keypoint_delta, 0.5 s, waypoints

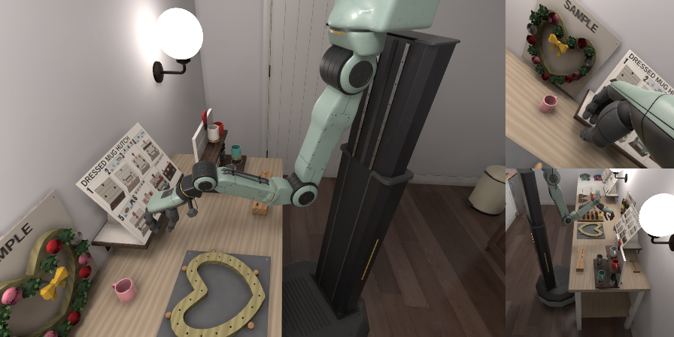R -302 675 614, -17 99 2, -98 -17 5, 17, tips 19 38 149, 30 74 150, 8 74 150, -13 49 80. Base. Camera 896, 0 58 81, 100 1 0

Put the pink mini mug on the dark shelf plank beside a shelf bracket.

R397621389493499498502500497t500500500m500500500r500500500 B500500500
